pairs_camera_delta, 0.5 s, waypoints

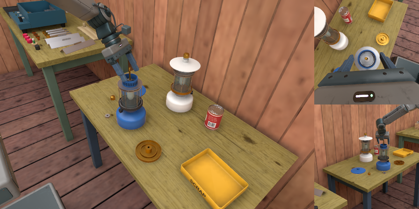R -104 -121 793, 44 82 37, -41 55 -72, 79. Base. Camera 661, 5 -77 -63

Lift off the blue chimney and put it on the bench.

position x=-1 y=+20 z=+16
